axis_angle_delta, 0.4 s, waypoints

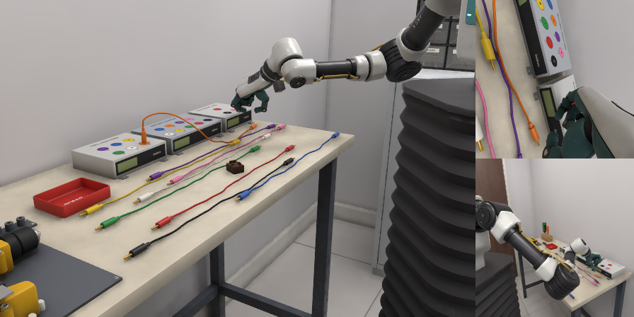R 405 -546 53, -11 -46 -88, 98 -22 -1, 11, tips 17 29 106, 18 65 108, 7 43 75, -10 40 66, -21 39 59. Base. Camera 599 807 390, -11 -94 -33, -99 12 -1

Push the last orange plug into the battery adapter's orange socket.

position: 0.0 0.1 -3.9; rotation: -0.09 -0.97 0.22 0.1; gripper: 1.0; thumb: 0.0 0.1 0.0; index: 0.0 0.0 0.0; middle: 0.0 0.0 0.0; ring: 0.0 0.0 0.0; little: 0.0 0.0 0.0
base: 0.0 0.0 0.1
